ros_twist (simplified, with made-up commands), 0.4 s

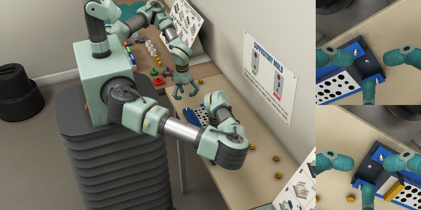R 373 -202 93, 0 0 -100, 0 100 0, 41, tips 0 -29 133, 25 14 132, -25 14 132. L 373 186 94, 0 0 -100, 0 100 0, 42, tips 0 29 132, 25 -14 132, -26 -14 132. Base. Camera -49 -1193 1164, 16 78 -61, 96 -28 -10

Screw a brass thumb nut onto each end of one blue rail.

right_twist: {linear: {x: 0.001, y: 0.000, z: 0.000}, angular: {x: 0.00, y: 0.00, z: 0.00}}
right_gripper: {position: 0.042}
right_thumb: {thumb_x: 0.000, thumb_y: 0.000, thumb_z: 0.000}
right_index: {index_x: 0.000, index_y: 0.000, index_z: 0.000}
right_middle: {middle_x: 0.000, middle_y: 0.000, middle_z: 0.000}
left_twist: {linear: {x: 0.001, y: -0.001, z: 0.001}, angular: {x: 0.00, y: 0.00, z: 0.00}}
left_gripper: {position: 0.042}
left_thumb: {thumb_x: 0.000, thumb_y: 0.000, thumb_z: 0.000}
left_index: {index_x: 0.000, index_y: 0.000, index_z: 0.000}
left_middle: {middle_x: 0.000, middle_y: -0.003, middle_z: 0.003}
cmd_vel: {linear: {x: 0.000, y: 0.000}, angular: {z: 0.000}}
